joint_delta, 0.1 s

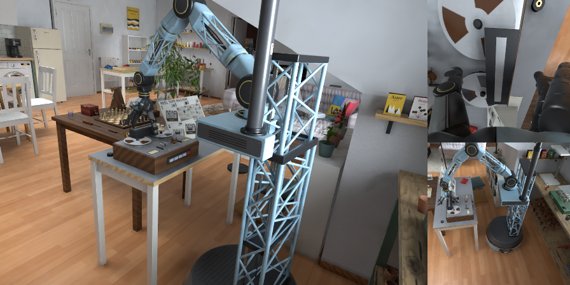R joints -1 46 2 99 -2 35 -3, 747 29 156, 0 0 -100, 99 12 0, 152, tips 0 -91 177, 30 120 161, 0 90 178, -30 120 161. Torso joints 592. Base. Camera -507 1002 630, 57 -75 -33, -78 -63 8

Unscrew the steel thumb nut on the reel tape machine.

R499488498505503507507500t500503499i500504496m500495500r500504496 B500500500
